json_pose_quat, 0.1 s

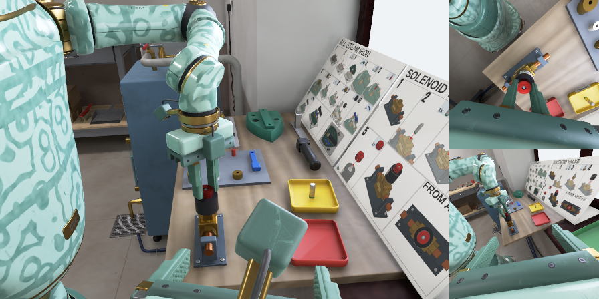R 434 -249 236, 17 92 -36, 98 -20 -4, 110. L 377 71 121, 0 -1 -100, 77 64 0, 25. Camera 421 -467 465, -1 90 -45, 100 -1 -5
{"right": {"position": [0.434, -0.249, 0.236], "rotation": [0.369, -0.646, -0.514, -0.427], "gripper": 0.110}, "left": {"position": [0.377, 0.071, 0.121], "rotation": [0.003, 0.422, 0.907, -0.004], "gripper": 0.025}}

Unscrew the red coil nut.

{"right": {"position": [0.435, -0.249, 0.236]}, "left": {"position": [0.377, 0.072, 0.120], "rotation": [-0.005, 0.194, 0.981, -0.003], "gripper": 0.000}}
